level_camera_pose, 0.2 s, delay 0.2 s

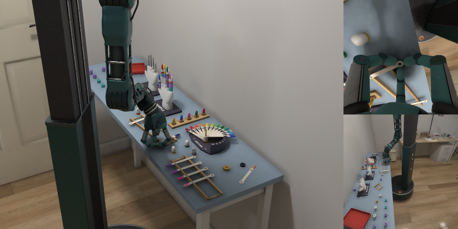R -75 1081 1599, 0 100 0, -93 0 38, 19, tips 0 -19 137, 14 8 136, -15 9 137. Base. Camera 1870, 0 50 86, 100 1 0
R481770650500600500407500538019t500500500i500500500m500500500 B500500500

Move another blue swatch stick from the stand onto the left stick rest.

R482769650500600500407500538021i502501500m499501500
